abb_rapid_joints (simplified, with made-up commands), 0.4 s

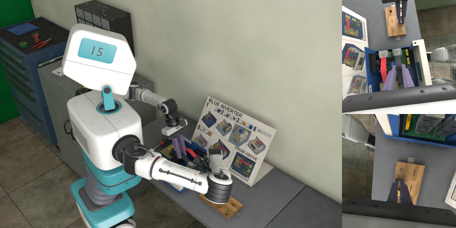R joints 85 61 -110 115 -103 70 -43, 384 -281 32, 0 0 -100, 98 18 0, 8. L joints 69 20 -78 110 -108 84 6, 383 -36 121, 5 -29 -96, -98 -18 1, 19. Torso joints 376. Base. Camera -339 -1123 1285, 43 69 -58, 84 -55 -4
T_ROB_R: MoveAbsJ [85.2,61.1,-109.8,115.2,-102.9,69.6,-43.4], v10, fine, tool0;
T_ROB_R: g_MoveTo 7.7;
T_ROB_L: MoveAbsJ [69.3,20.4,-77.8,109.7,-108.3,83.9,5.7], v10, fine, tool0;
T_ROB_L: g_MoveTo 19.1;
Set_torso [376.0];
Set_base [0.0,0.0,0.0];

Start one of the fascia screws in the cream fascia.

T_ROB_R: g_MoveTo 0.2;
T_ROB_L: MoveAbsJ [68.4,20.5,-78.6,109.3,-109.3,83.0,5.4], v30, fine, tool0;
T_ROB_L: g_MoveTo 0.0;
Set_base [-0.2,0.0,0.0];
